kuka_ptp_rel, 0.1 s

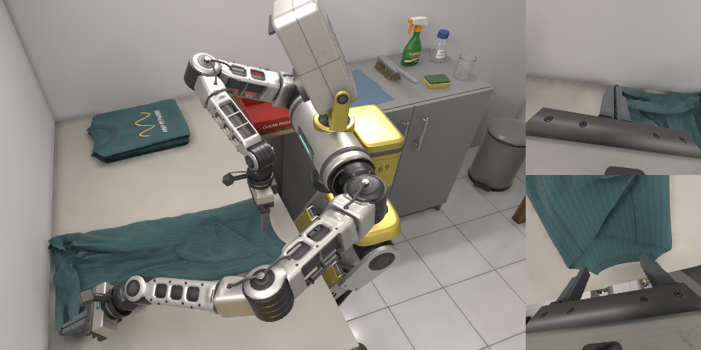R joints 112 7 -108 128 -81 66 115, 234 6 868, 0 0 -100, 1 -100 0, 90. L joints 82 32 -101 63 -149 29 71, 736 228 861, 87 -5 -48, -5 -100 0, 2. Torso joints 334. Base. Camera 423 779 1748, -18 -71 -68, -97 25 -1

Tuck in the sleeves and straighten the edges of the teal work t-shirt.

R: PTP_REL {A1 -0.59, A2 -0.34, A3 -0.88, A4 0.24, A5 -1.24, A6 -0.58, A7 0.73}
L: GRIP(3.5)
